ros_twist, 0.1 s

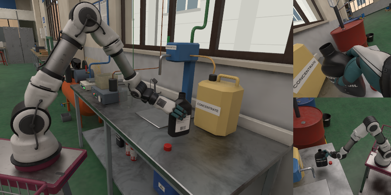R 590 -655 173, 52 -64 -57, -78 -63 0, 52, tips 15 11 124, 21 78 125, 4 78 125, -13 78 121. Camera -250 -627 508, 94 16 -31, 18 -98 3

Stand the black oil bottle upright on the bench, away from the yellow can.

twist: {linear: {x: -0.209, y: -0.107, z: -0.003}, angular: {x: 0.00, y: -0.01, z: -0.33}}
gripper: {position: 0.037}
thumb: {thumb_x: 0.000, thumb_y: 0.000, thumb_z: 0.000}
index: {index_x: 0.000, index_y: 0.000, index_z: 0.000}
middle: {middle_x: 0.000, middle_y: 0.000, middle_z: 0.000}
ring: {ring_x: 0.000, ring_y: 0.000, ring_z: 0.000}
